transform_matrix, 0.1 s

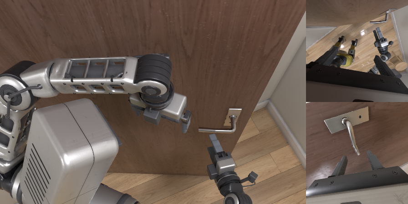R 375 -261 1036, 76 58 -29, -28 -11 -95, 60. L 298 -135 1317, 0 0 -100, 0 -100 0, 110. Camera 62 -281 1988, 36 25 -90, 39 -91 -9
right matrix: 0.587 -0.285 0.758 0.375 -0.805 -0.105 0.584 -0.261 -0.087 -0.953 -0.291 1.036; gripper: 0.060
left matrix: 1.000 0.000 0.000 0.298 0.000 -1.000 0.000 -0.135 0.000 0.000 -1.000 1.317; gripper: 0.110

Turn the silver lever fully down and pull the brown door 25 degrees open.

right matrix: 0.638 -0.245 0.730 0.360 -0.765 -0.091 0.638 -0.277 -0.090 -0.965 -0.246 1.039
